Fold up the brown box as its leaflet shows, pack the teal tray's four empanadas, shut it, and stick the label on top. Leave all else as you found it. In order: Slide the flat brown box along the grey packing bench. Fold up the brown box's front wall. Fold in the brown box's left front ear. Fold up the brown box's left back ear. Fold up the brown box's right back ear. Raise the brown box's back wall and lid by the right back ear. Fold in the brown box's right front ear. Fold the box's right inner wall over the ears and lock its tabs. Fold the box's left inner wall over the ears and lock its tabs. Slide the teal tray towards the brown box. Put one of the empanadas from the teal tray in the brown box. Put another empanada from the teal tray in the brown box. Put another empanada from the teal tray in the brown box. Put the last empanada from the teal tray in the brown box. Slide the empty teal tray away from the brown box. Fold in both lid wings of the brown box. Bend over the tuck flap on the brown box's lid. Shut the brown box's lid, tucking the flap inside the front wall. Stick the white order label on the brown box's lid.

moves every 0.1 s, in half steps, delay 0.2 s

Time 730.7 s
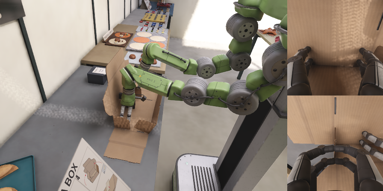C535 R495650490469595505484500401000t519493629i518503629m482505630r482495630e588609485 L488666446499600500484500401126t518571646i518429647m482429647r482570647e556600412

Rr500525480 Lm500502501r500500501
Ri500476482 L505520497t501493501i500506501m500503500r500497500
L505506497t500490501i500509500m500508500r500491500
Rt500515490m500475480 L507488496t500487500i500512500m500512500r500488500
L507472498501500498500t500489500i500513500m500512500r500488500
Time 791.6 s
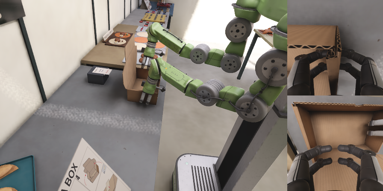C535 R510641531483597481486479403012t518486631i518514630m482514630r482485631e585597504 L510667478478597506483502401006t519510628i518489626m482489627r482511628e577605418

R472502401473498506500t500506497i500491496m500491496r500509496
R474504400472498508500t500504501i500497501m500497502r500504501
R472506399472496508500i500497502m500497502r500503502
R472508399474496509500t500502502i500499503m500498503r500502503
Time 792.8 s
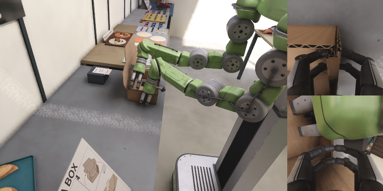C535 R494646479479578441495439421000t519493631i518506631m482506631r482494631e581601495 L510667478478597506484502401005t518510628i518489626m482489627r482511628e577605418

Rt500502499
hold
R500498500r500503498
R498500499i500497498m500497498
Rt500501498 Li500513495m500518490r500478481
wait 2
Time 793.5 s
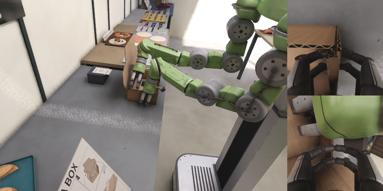C535 R493646479479578441495439421000t519493631i518505631m482506631r482493631e581601495 L510667478478597506484502401005t518510628i518489626m482489627r482511628e577605418

R502498499m500497498r500503498
R502504499
R507514498500498500500
R509524499500496500500
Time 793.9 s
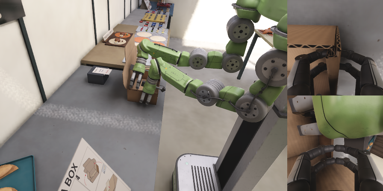C535 R493646479479578441495439421000t519492630i518505630m482506631r482494631e581601495 L510667478478597506484502401005t518510628i518489627m482489627r482511628e577605418

R509528499t500504498i500494496m500493495r500506495
R509528497501496498500t500506497i500488492m500488491r500512491
R509526497t500503500i500490496m500492495r500508495
Rt500500502i500492499m500495498r500505498
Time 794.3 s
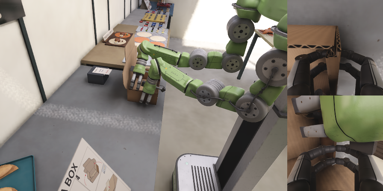C535 R494649480480578441497439421000t519495627i518507629m482506630r482494630e581602495 L510667478478597506484502401005t518510628i518489627m482489628r482510628e577605418

hold
R510522495502500501500t500500502
hold
Rm500494497r500506497
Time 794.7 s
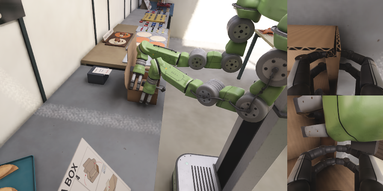C535 R494649480481578440497439421000t519496627i518509629m482506630r482494630e580601495 L510667478478597506484502401005t518510628i518489627m482489628r482510628e577605418

hold
R510526495 Lt500495496i500507497m500510495r500488491
R509534497 Lt500500499i500501500m500501500r500499500
R509540497 Lt500501500i500499500m500499500r500501500
R509546497
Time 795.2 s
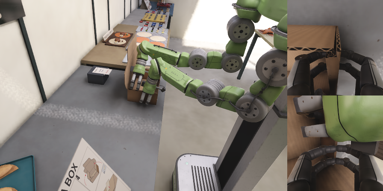C535 R494649480480578441497439421000t519497627i518509629m482506630r482494630e580602495 L510667478478597506484502401005t518510628i518489627m482489628r482510628e577605418

R510546495
hold
hold
hold
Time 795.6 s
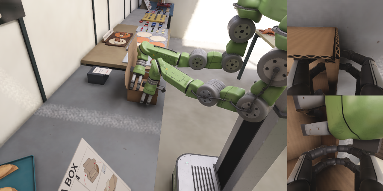C535 R494650480480578441498439421000t519498626i518511628m482506630r482494630e580602495 L510667477478597505483502401008t518511628i518487628m482487628r482511628e577605418

R510552495 Lm500501500
R510560495 Li500501500
R510560495 Lm500502500
Lm500502499
Li500502499
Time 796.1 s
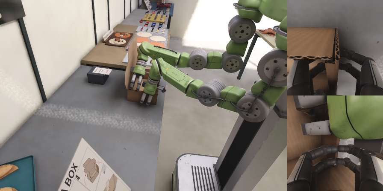C535 R494650480479578440498439421000t519499625i518513627m482507630r482495629e580602496 L511667477478597506483502401008t518511628i518487628m482487629r482511628e577605418

hold
R511556493
R511542493 Li500502499m500502499
R511528493
R509526492
Li500502499m500502499
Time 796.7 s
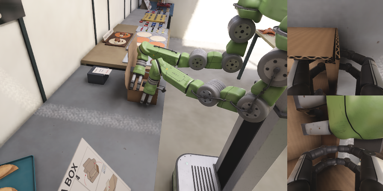C535 R494650480480578441497439421000t519499626i518512627m482507630r482495629e579602496 L510667477478597506483502401008t518511628i518487627m482488628r482511628e577605418

hold
hold
R510514495
R510500495
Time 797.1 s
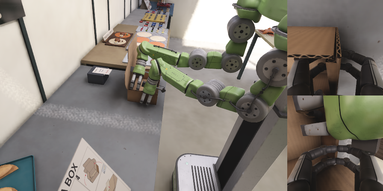C535 R494650480480578441497439421000t519498626i518511628m482506630r482495630e580602495 L510667478478597506483502401008t518511628i518488627m482488628r482512628e577606418

R508490494
R506482494t500501500i500491498m500493497
R506484495i500492497 Lt500501500
Rt500504498i500492496m500492496r500507497 Lr500499500
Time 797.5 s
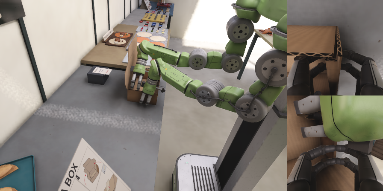C535 R495648480481578441497439421000t519494630i518506631m482506630r482494630e580601495 L510667478478598506483502401007t518511628i518488627m482488628r482512628e577606418

Ri500492496m500492496r500508496
Rt500505498i500491495m500491495 Lt500499500
R501496502t500505497i500490494m500490494r500510494 Lt500502500i500498500m500498500r500502500
R506482521502500499500t500506497i500489494m500489494 Lt500509502i500491502m500492501r500507501
R514468544505500497500t500506496i500489493m500489493r500511493 Lt500511503i500489503m500489502r500510501
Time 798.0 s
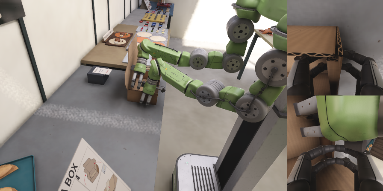C535 R495647480481578441497439420000t519494630i518505631m482506631r482494631e581601495 L510667478478597506483502401008t518512628i518488627m482489628r482512629e577605418

R521466561516502495500t500503498i500494497m500494497r500506497 Lt500507502
R528474565526502489500t500501499i500497498m500496498r500504498 Lt500502501i500497502m500496502r500504501
R533484564534502485500m500497498r500503498
R534490565536502484500t500501499 L503496497
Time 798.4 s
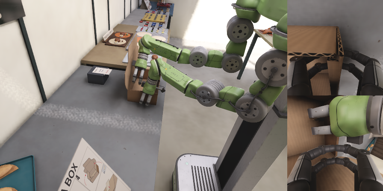C535 R497642488482581445496443418000t519494630i518505631m482505631r482494631e581598497 L510667478479598506483502401027t518522631i518479629m482480629r482520630e577605418

R535492563536502484500 L505468497501498498500
R534494565536502484500t500501499r500503498 L509436497499498496500
R533494569536502484500i500497498m500497498 L510408495498496493500
R532494575531502487500 L506400487497496491500t500501500i500499500m500499500r500501500
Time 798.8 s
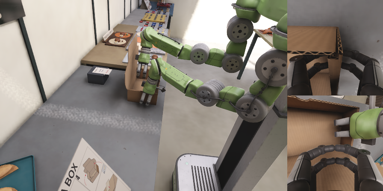C535 R504640502490593466490465407000t519493630i518505631m482506631r482494631e582594497 L510665478479598506484502401027t518521631i518479630m482479630r482521630e577605418

R530496587520502489500r500503498 L499410470497488489500
R528498599 L493432454499478489500
R526500606503500497500t500501499i500498498 L488458436500470494500
R526498606501500496500m500498498r500502498 L487480425501464496500
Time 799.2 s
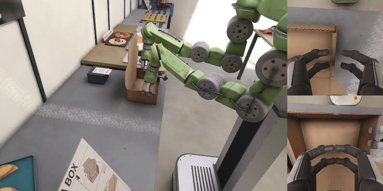C535 R510639516498599484486484402000t519493630i518505631m482506631r482493631e582592499 L511649476483598504486502401027t518522631i518479630m482478630r482522630e575596418

R529498603 L489492421503462497500
R536496601501500498500 L488496423503460497500
R550498595 L488498423502460499500
R561498588502498501500 L487498425502462499500
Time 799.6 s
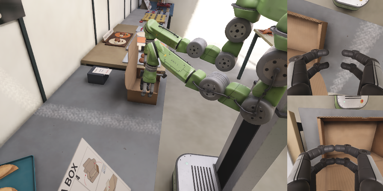C535 R516639541501599485485486402000t519493630i518506631m482506630r482493630e579590509 L509641461487599502512504401028t518522631i518478631m482478631r482522630e576593412

R571498582503498503500 L487496425504462499500
R577498578503498503500 L487496425505462497500
R579498577503498503500 L488498423503460497500
R574498571 L487498425502460499500
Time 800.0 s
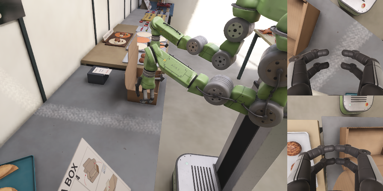C535 R527639560501599485487486402000t519493630i518506631m482506630r482493630e582589517 L506641446487599501538506408028t518522631i518478631m482478631r482522630e578593405

R563498561501498502500 L487498425502462499500
R549498546 L489496428502462499500
R528498525 L487496425502462499500
R510498507 L487498425504462499500i500499500
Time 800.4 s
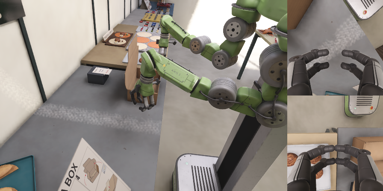C535 R540639573499599486488486402000t519493630i518506631m482506630r482493630e588590523 L503640433488599501560508420028t518522631i518478631m482478631r482522630e579592399

L487498425504462499500
L487498425504460499500
L489496426503460497500
R502498499 L489496426502462499500
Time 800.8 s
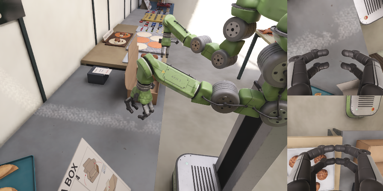C535 R545639578499599486489486402000t519493630i518506631m482506630r482493630e589590524 L500640418489599501579509440029t518522631i518478631m482478631r482522630e579593394

Rm500498499r500502499 L487496425502462499500
L489498426504462499500
L489496432504464499500
L491496441502470499500
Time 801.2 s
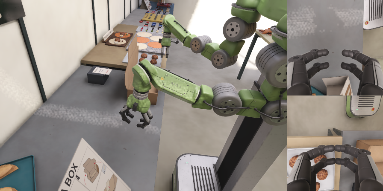C535 R545639578499599486488486402000t519493630i518506631m482506630r482493630e589590524 L497639401491600501594509468029t518522631i518477631m482478631r482522630e578593390

L495498463500482500500
L499500483500492500500
hold
hold
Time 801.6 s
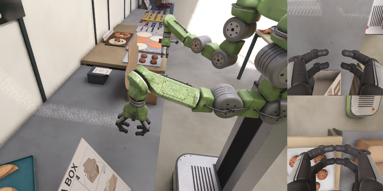C535 R545639578499599486488486402000t519493630i518506631m482506630r482493630e589590524 L495639390491600502599509487029t518522631i518477631m482478631r482522630e576592387

hold
hold
L500498500
hold
